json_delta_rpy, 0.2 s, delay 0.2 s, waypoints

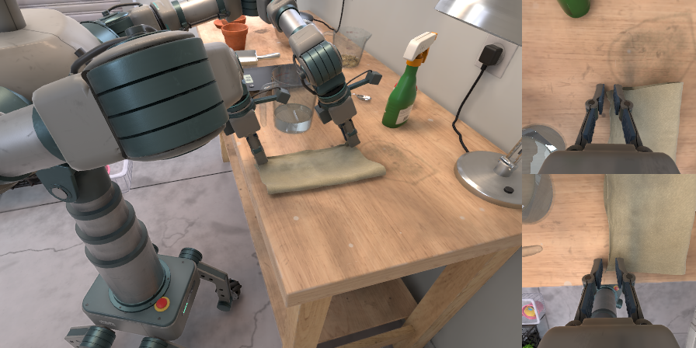R 389 121 902, 28 12 -95, 41 -91 0, 22. L 599 217 904, 43 18 -88, 40 -92 1, 15. Base. Camera 497 -423 1344, -14 73 -67, 98 18 -1

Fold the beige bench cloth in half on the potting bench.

{"right": {"position": {"x": 0.4, "y": -2.2, "z": -1.0}, "rotation": {"roll": -0.4, "pitch": -0.2, "yaw": 0.1}, "grip": 0.02}, "left": {"position": {"x": -0.1, "y": -2.4, "z": -0.8}, "rotation": {"roll": -0.1, "pitch": -0.2, "yaw": 0.0}, "grip": 0.00}}
